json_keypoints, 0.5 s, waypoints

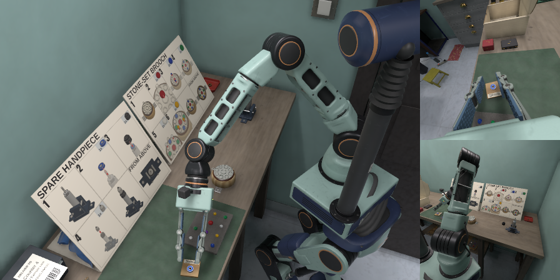R 107 579 926, -50 56 -66, 75 66 1, 34. Camera -383 925 1914, 55 -47 -69, -66 -76 0
{"arm": {"points": [166.4, 511.1, 1005.4, 86.5, 560.7, 926.1, 127.1, 596.8, 926.4]}}

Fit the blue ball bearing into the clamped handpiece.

{"arm": {"points": [164.7, 512.3, 956.8, 84.7, 561.8, 877.4, 125.3, 597.9, 877.6]}}
